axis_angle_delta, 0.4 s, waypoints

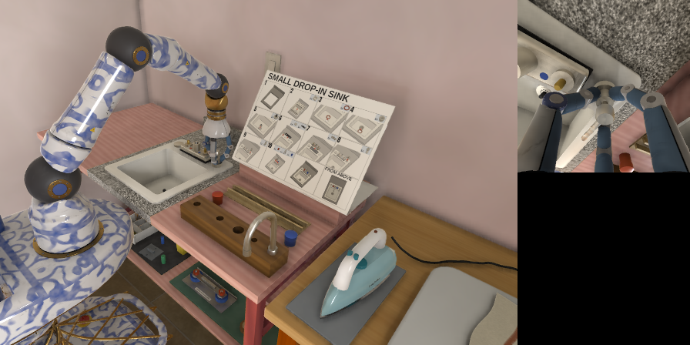R 557 -10 759, 0 0 -100, 4 -100 0, 15, tips 0 -14 145, 14 9 145, -15 9 145. Base. Camera -183 -779 1340, 68 53 -51, 65 -76 6

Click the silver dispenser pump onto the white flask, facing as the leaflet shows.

position: 0.0 0.0 0.1; rotation: -0.32 0.94 -0.11 0.3; gripper: 1.5; thumb: 0.0 -0.1 0.0; index: 0.0 0.0 0.0; middle: -0.1 0.0 0.0
